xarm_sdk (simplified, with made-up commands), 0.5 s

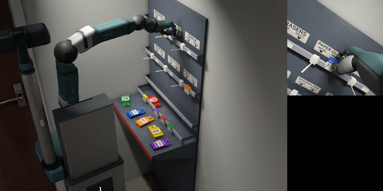R 104 -560 541, 15 -45 -88, -14 -89 43, 0, tips 21 57 116, 22 81 126, 6 43 74. Base. Camera -1229 341 1287, 72 -40 -57, -50 -86 -3
arm.set_servo_cartesian([104.2, -559.8, 540.7, 154.1, -11.4, -3.5])
arm.set_gripper_position(0)
arm.move_thumb(21.2, 57.2, 116.4)
arm.move_index(21.6, 80.7, 125.6)
arm.move_middle(6.2, 43.5, 74.3)
base.move(0.0, 0.0, 0.0)

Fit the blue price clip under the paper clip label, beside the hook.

arm.set_servo_cartesian([104.2, -558.8, 517.4, 154.0, -11.4, -3.4])
arm.move_thumb(22.7, 65.8, 111.1)
arm.move_index(21.1, 72.6, 125.8)
arm.move_middle(6.2, 43.5, 74.2)
base.move(-0.1, 0.0, 0.0)
